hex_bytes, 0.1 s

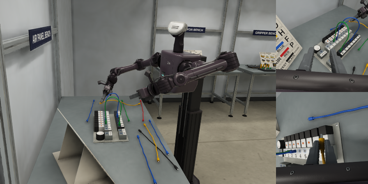R -255 631 1726, -32 73 -61, -10 61 79, 11. L -1 396 1194, -69 47 54, 61 0 79, 33. Base. Camera 742, 2 30 95, 100 -5 0

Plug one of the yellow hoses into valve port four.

7497217F881C72A8EDFFC800800800800800800B2D800800800
